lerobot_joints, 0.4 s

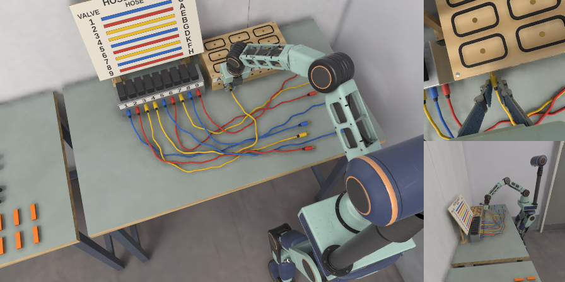R joints -5 53 23 76 -33 44 39, 672 187 51, 26 0 -97, -1 -100 0, 14. Torso joints 381. Base. Camera -152 506 1295, 44 -12 -89, -33 -95 -3
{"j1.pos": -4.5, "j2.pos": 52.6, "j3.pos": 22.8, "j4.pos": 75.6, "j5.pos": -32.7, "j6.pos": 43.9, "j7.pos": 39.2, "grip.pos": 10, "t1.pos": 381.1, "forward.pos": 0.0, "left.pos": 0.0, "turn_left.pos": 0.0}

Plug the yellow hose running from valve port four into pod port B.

{"j1.pos": -4.4, "j2.pos": 57.2, "j3.pos": 24.7, "j4.pos": 65.3, "j5.pos": -30.2, "j6.pos": 52.8, "j7.pos": 34.1, "grip.pos": 0, "t1.pos": 381.0, "forward.pos": 0.1, "left.pos": 0.0, "turn_left.pos": 0.0}
